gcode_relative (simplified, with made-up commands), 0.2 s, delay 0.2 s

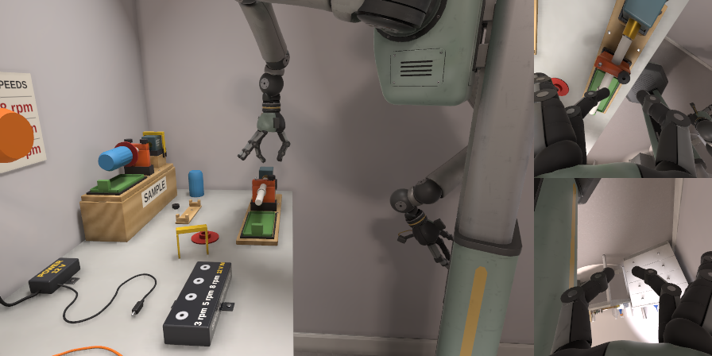R -40 -223 717, -61 -17 -78, 10 -99 14, 25, tips 0 -22 145, 23 102 129, 0 21 146, -23 101 131. L 493 -31 1020, 0 1 -100, -60 -80 -1, 39, tips 0 29 145, 23 -99 132, 0 -27 147, -23 -102 130. Base. Camera -83 851 1241, 54 -80 -27, -83 -56 -1

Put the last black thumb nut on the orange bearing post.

T1 G91 G1 X-0.1 Y-0.2 Z-0.1 A0.0 B0.0 C0.0 S24.9
T2 G91 G1 X-0.1 Y-0.3 Z0.1 A0.0 B0.0 C0.0 S39.0
M100 (base) 33.1 2.0 -0.1
